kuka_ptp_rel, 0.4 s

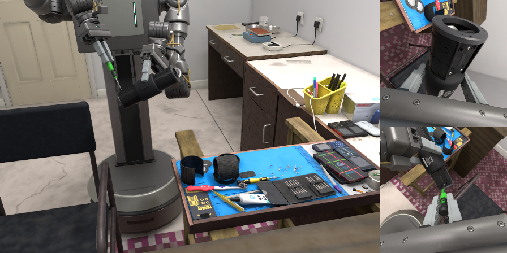R joints 126 17 -111 127 -51 -12 140, 494 -34 307, 47 35 -81, 81 -54 23, 16. L joints 28 -4 -22 126 12 -104 -111, 570 98 235, 72 -25 -65, 50 -46 74, 69. Torso joints 662. Camera 1620 47 611, -88 15 -46, 18 98 -3

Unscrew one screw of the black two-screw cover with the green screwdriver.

R: PTP_REL {A1 -0.10, A2 -0.27, A3 0.25, A4 0.06, A5 -0.79, A6 -0.46, A7 18.97}
R: GRIP(0.0)
L: PTP_REL {A1 -0.06, A2 0.02, A3 -0.03, A4 -0.02, A5 -0.01, A6 0.08, A7 0.02}
L: GRIP(50.3)
